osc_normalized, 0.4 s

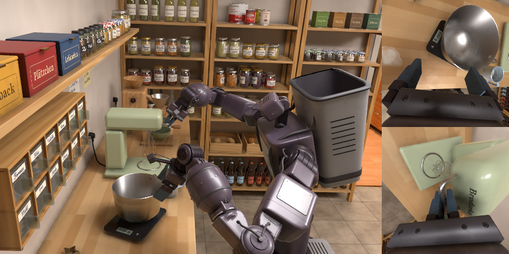R 628 -252 263, 57 -2 -82, 82 1 57, 10. L 629 268 210, 55 -17 -82, -7 -99 15, 94. Camera 574 1334 838, -3 -94 -35, -100 2 4

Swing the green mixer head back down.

[0.000, 0.000, 0.000, 0.000, 0.000, 0.000, 0.47, 0.000, 0.000, 0.000, 0.000, 0.000, 0.000, -1.00]
